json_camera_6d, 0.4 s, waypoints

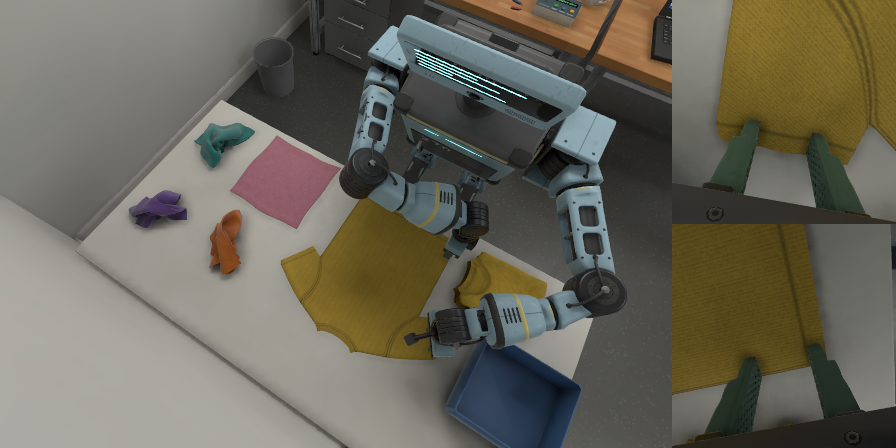R 348 75 1157, -1 42 91, 54 -76 36, 40. L 261 314 1049, 0 41 91, 1 -91 41, 40. Base. Camera 1898, 1 -41 -91
{"right": {"position": [0.348, 0.075, 1.157], "rotation": [-0.842, -0.492, 0.220, 0.539, -0.764, 0.356], "gripper": 0.040}, "left": {"position": [0.261, 0.314, 1.049], "rotation": [-1.000, -0.007, 0.003, 0.008, -0.913, 0.409], "gripper": 0.040}, "base": [0.000, 0.000, 0.000]}

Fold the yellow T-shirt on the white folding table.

{"right": {"position": [0.348, 0.076, 1.160], "rotation": [-0.842, -0.492, 0.220, 0.539, -0.764, 0.355], "gripper": 0.040}, "left": {"position": [0.262, 0.316, 1.053], "rotation": [-1.000, -0.017, 0.001, 0.016, -0.914, 0.405], "gripper": 0.040}, "base": [0.000, 0.000, 0.000]}
